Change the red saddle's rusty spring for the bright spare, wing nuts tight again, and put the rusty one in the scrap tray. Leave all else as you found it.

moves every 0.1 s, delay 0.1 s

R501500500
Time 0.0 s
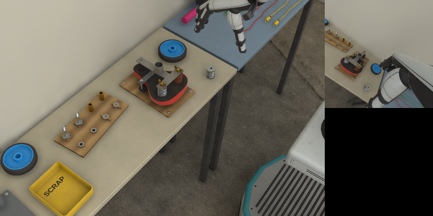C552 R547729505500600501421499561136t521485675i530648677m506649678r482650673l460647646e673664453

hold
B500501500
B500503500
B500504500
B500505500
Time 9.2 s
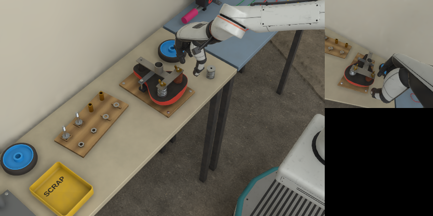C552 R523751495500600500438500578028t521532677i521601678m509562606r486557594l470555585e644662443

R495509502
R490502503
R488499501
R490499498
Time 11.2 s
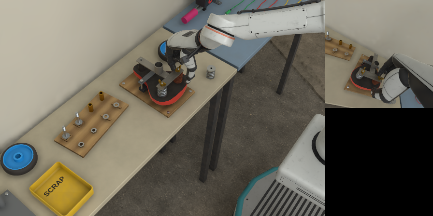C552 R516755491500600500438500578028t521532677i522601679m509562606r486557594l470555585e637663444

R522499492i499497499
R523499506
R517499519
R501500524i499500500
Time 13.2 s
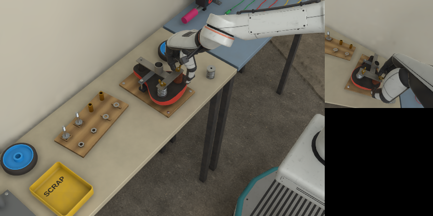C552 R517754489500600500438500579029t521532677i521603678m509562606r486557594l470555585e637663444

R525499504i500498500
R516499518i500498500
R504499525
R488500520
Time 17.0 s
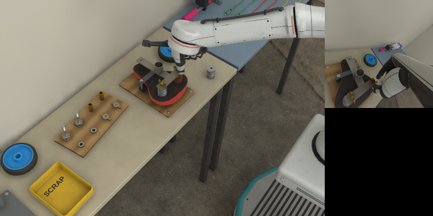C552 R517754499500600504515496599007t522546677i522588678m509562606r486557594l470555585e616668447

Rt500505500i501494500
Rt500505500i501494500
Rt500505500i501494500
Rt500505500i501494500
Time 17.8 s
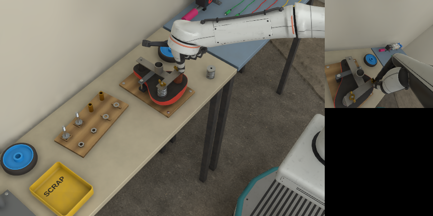C552 R517754499500600504515496599000t521555678i523576679m509562606r486557594l470555585e616668447

R501500501500492500500t501511496i501494497r500500496
R501499501500485500500t501513496i501494497m500500495r500500496l501501496
R501499501500482500500t501515495i501493496m500500495r500500496l501501496
R501499502500482501500t502516495i502491496r499500496
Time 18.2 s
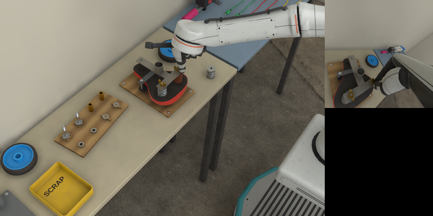C552 R517754499501600504504496600000t521554677i524573678m509561600r486557589l470556580e619666447

R502499502500482501500t502517494i502488494m500500496r499501496l500501497
R502498502500481501500t502514495i502485494m500500496r500501496l500501497
R501496503500481501500m500500496r500501496l500501497
R501493503500483501500m500501496r500501497l500501497
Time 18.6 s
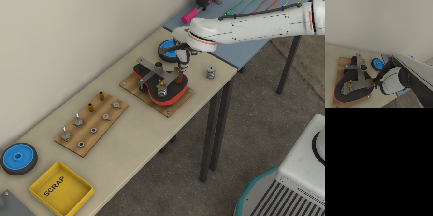C552 R517754500500600505476496597000t521557676i523576678m509561594r486557584l470557576e628664446

R501486503499489501500
R502481506499494501500m500501497r499502498l500501498
R503481520500495501500m500502498l500501499
R506488534500493501500t502509497i502490496r499502499
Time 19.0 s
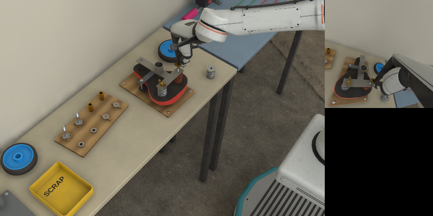C552 R517749501499600504459496591000t521557676i523576678m509563590r486559581l469559573e633663446

R508500542500491501500t502507498i502491497r500502499
R508512542500490501500t502509497i502490496
R507529532500490501500t502511497i502488496
R505541520501490501500t502512496i502486495
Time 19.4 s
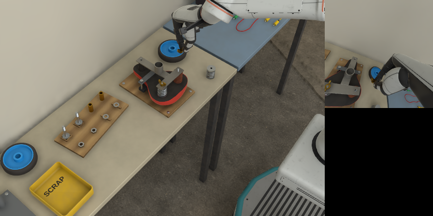C552 R520749518499600503447497585000t521556676i524576678m509564589r486561579l469559572e633663448

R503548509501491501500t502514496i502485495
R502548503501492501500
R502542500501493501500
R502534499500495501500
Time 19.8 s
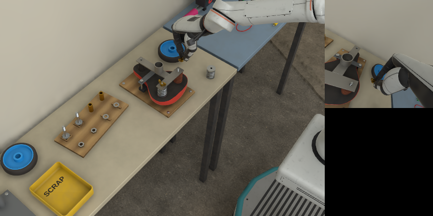C552 R520768523498600503436497577000t521557676i523576678m509564589r486561579l469559572e629664452

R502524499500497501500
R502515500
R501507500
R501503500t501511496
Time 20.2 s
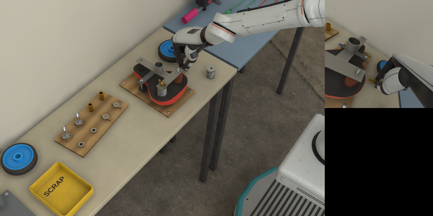C552 R521779523497600503432496573000t521559676i524573678m509564589r486561579l469559572e625666455

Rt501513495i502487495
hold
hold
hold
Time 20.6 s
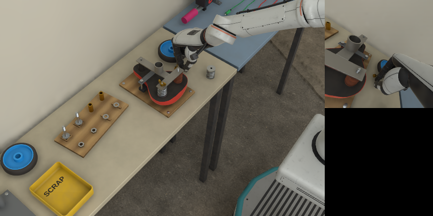C552 R521780523497600503432496573000t521558676i524573678m509564589r486561579l469559572e625666455

hold
Rt502509497i502491497m500500498r499501498l500501499
Rt501502499i501498499m500501497l500501498
R501494499t501498500i500502500m500500499r500500499l500500499
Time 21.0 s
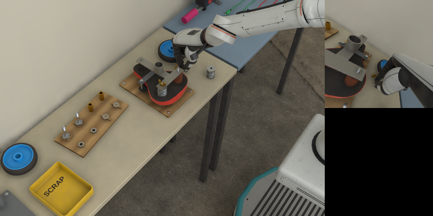C552 R521780523497600503432496573000t521558676i524573678m509564589r486561579l469560572e625666455

R501484499t500487500i498514501m500499503r501498506l500499502
R500475500t500477501i497525501m500499512r501496512l501498509
R501469500t500477500i498525500m500498512r500497514l501497509
R500462499
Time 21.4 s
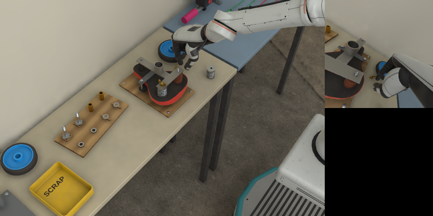C552 R520774523497600503432496573009t521545676i522587679m509564592r486559584l468559574e627665453

R499453497499501499500t500494500m500500503r500500503l500500504
R497452488499502499500m500500503r500500502l501500502
R494455476499502499500m500500503l501500502
R491469464499502499500t501501500m500500503
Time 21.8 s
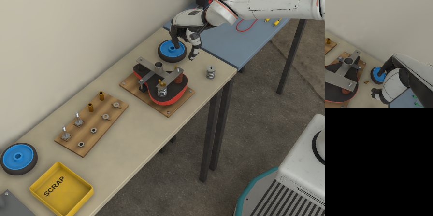C552 R520756521497600503433496574031t521531676i522602678m509563601r486557593l469557582e633663450

R489483455499502499500m500500503l500499502
R487493450499502498500t500501500
R487498448498502498500m500499502l501499501
R487501449l501499501
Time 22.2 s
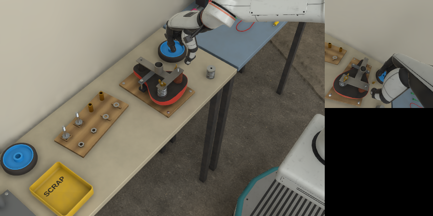C552 R515747503499600502436497577030t521531676i522603678m509562605r486557594l469556584e636663446

R488503451499501499500
R491507461499501499500
R494512475
R498516489498500500500
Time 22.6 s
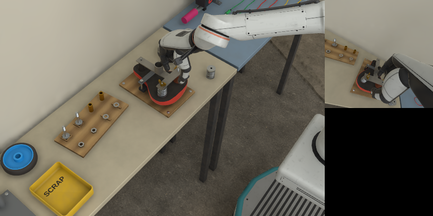C552 R510748483500600502438499578029t521532676i522603678m509561606r486557594l470555585e635663444

R500516496
R497511501
R492505503
R489501502
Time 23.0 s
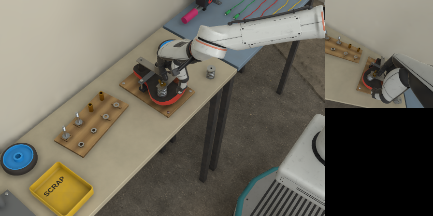C552 R509754480500600500438500578029t521532676i522603678m509561606r486557594l470555585e632663444

R489499500
R492499497
R493498495
R496499493
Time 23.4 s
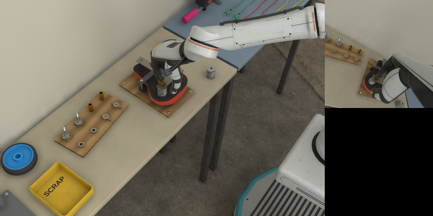C552 R504755479500600500438500578029t521532676i521603678m509561606r486557594l470555585e627664445

R497499492i500499500
R498499494
R500499497i500498500
R501499499
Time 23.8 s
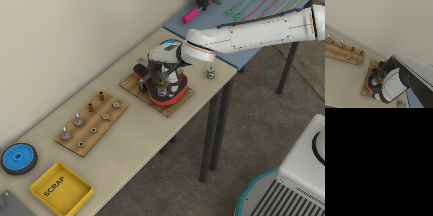C552 R502755477500600500438500578029t521532676i521603678m509561606r486557594l470555585e626665444

Ri500497500
hold
Ri500497500
hold
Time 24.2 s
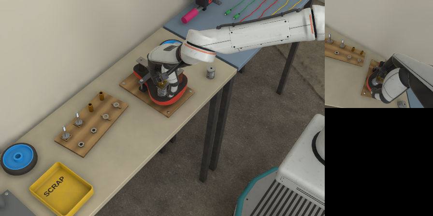C552 R502755476500600500438500578029t521532676i521602678m509561606r486557594l470555585e626665444

Ri500497500
hold
hold
Ri500498499
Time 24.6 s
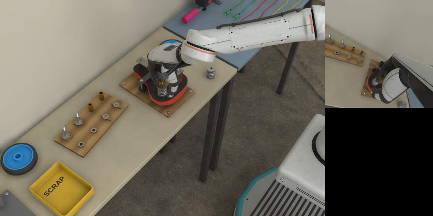C552 R502755476500600500438500578028t521532677i521601679m509561606r486557594l470555585e626665444

hold
R502499496
R504499489
R511498487
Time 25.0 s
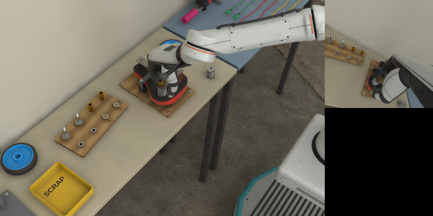C552 R502755476500600500438500578028t521532677i521600678m509561606r486557594l470555585e626664444

R521498489
R524499501i499499500
R519499515
R506499523
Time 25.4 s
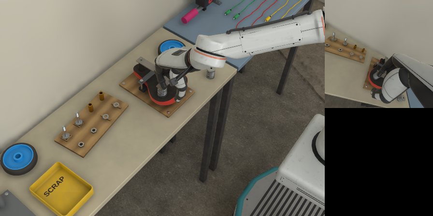C552 R509755472499600500438499578027t521532677i522600678m509561606r486557594l470555585e633663443

R491499523
R480500512i499502500
R476500496i500503500
R485499483
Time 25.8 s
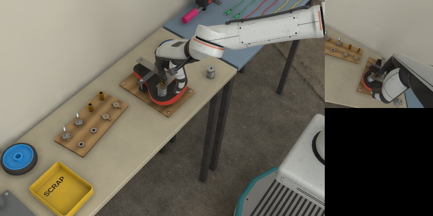C552 R506755480500600499438501578027t521532677i521599678m509561606r486557594l470555585e629664444

R500499475
R514498480
R525498492
R524499508
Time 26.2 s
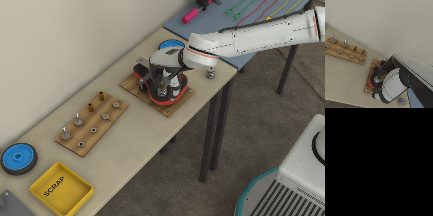C552 R504754472500600500438500578029t521532677i521603678m509562606r486557594l470555585e628664443

R515499521i500498500
R499499524
R484500519
R477500505
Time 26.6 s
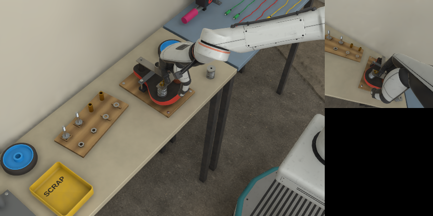C552 R510754478500600500437500578027t521532677i522599678m509561606r486557594l470555585e633663444

R479500489i499502501
R491498479i500501501
R507498476
R520498485
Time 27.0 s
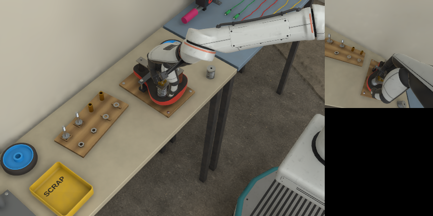C552 R502754475501600500438501578029t521532677i521603679m509561606r486557594l470555585e626664444

R526499500i500498499
R521499515i500497499
R509499525
R492499522
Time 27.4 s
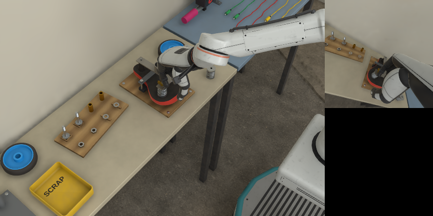C552 R510754474499600500437499578028t521532677i522600678m509561606r486557594l470555585e634663443

R479500513i499502500
R477500498
R484499483
R498498476i500501500
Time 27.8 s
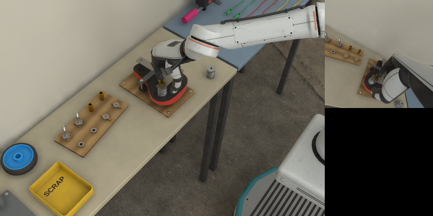C552 R504754479501600499438501578028t521532677i521601678m509562606r486557594l470555585e627664445

R514498478
R524499491
R526499507i500498500
R515499520
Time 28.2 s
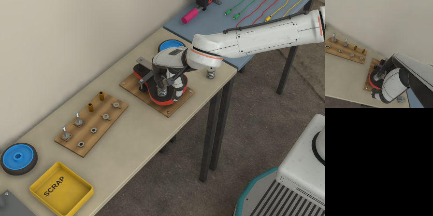C552 R507754471500600500438500578029t521532677i521603678m509562606r486557594l470555585e631663443

R500499526
R487499519500506499500
R480500507500513500500
R481500496501517500500
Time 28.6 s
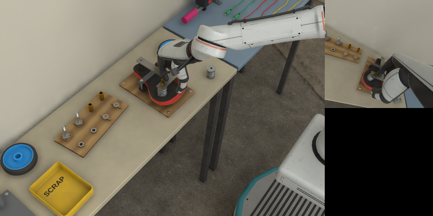C552 R508754480500600500440500580028t521532677i521600678m509561606r486557594l470555585e631663444

R485500492501518500500i500501500
R489499495501519500500i500501500
R492500503500518499500i500502500
R495500507500518499500
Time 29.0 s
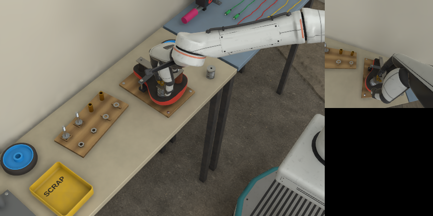C552 R501754478500600500464500593028t521532677i521601678m509561606r486557594l470555585e618667444

R500500508500518500500
R502499506500513500500
hold
hold
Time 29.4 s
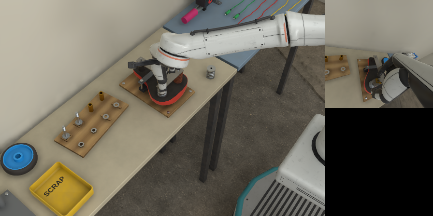C552 R500754481500600500488500599029t521532677i521603678m509561606r486557594l470555585e610670444

R502499500501500500500
hold
R501499500500500500500
hold
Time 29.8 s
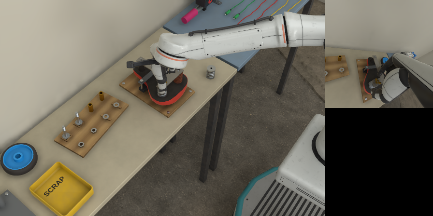C552 R500754481500600500489500599029t521532677i521603678m509561606r486557594l470555585e610670444

hold
R502500500500501500500i500501500
R504500501501504500500t500505500i500497500
R507499502502507500500
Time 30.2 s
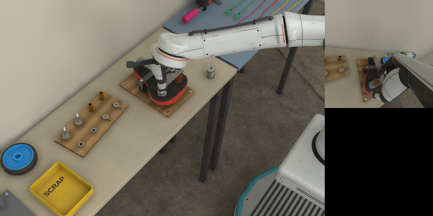C552 R500754481500600500490500599029t521532677i521603678m509561606r486557594l470555585e609670444

R508499503502509500500i500497500
R508499503502509500500t500504500i500496500
R508500503502509500500
R507499502502509500500t500504500i500496500
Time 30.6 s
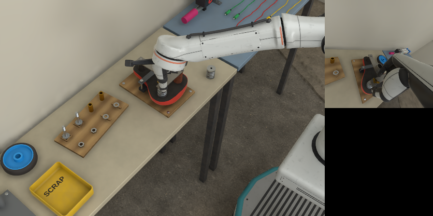C552 R502754482500600503502497600022t521537677i522599678m509561606r486557594l470555585e608671444

R505499501501506499500t500503500i500496500
Rt500504500
Rt500504500i500496500
Ri500496500
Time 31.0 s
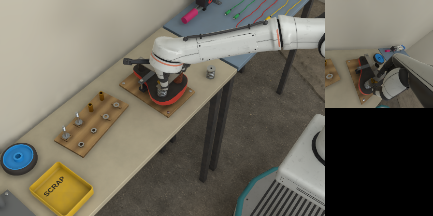C552 R504754483501600505511495599015t521541677i522595678m509561606r486557594l470555585e606672443

Rt500503500i500496500
Rt500504500i500496500
Ri500496500
Rt500504500i500496500
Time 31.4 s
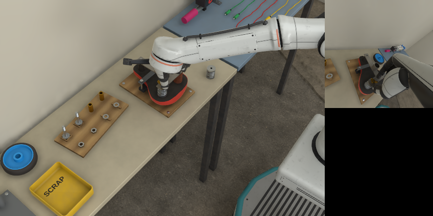C552 R504754483501600505510495599009t522546677i522590678m509561606r486557594l470555585e606672443

Rt499504500i500496500
Ri500496500
Rt500504500i501496500
Rt500504500i500495500
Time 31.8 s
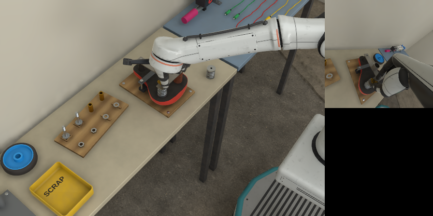C552 R504754483501600504510495599001t521551677i522585679m509561606r486557594l470555585e606672443

Rt500504500i500496500
Rt500504500i500495500
Rt500504500i501495500
Rt500499500i501495500
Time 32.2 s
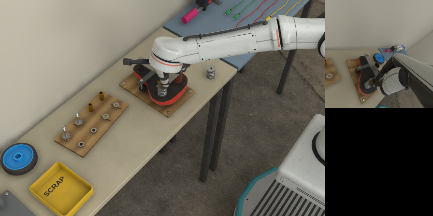C552 R504754483501600504510495599000t521555677i523580679m509561606r486557594l470555585e606672443

Rt501503498i501496498m500500499r500500499l500500499
Rt501507497i501494497m500500496r500500496l501500497
Ri500496498m500499495l501501496
Rm500500495r500500496l501501496
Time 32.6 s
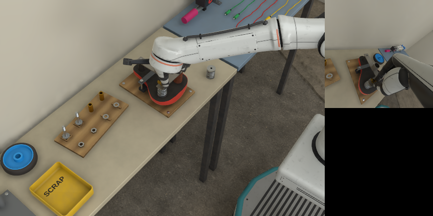C552 R504754483501600504510495599000t521556676i523577678m509562604r486557593l470555583e606672443

R501499501500496501500i501495499m500500495r500500496l501501496
R501499502500489501500i501494498m500500495r500500496
R502499502500484500500t502507499m500500496r500500496l500501497
R502498503500482500500t502509498i501492497m500500496r499501496l500501497
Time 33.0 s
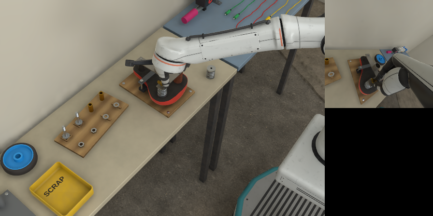C552 R504754483500600504502496600000t520556676i523577678m509561597r486557587l471556578e609670443

R501498503500482501500t502510497i501491497m500500496r499501496l500501497
R501498503500482501500t502512496i502490496m500500496r500501496l500501497
R501498502499482501500t503513496i502488496m500501497r500501497l500501497
R501495503499482501500t502514495i502487495m500501497r500502498
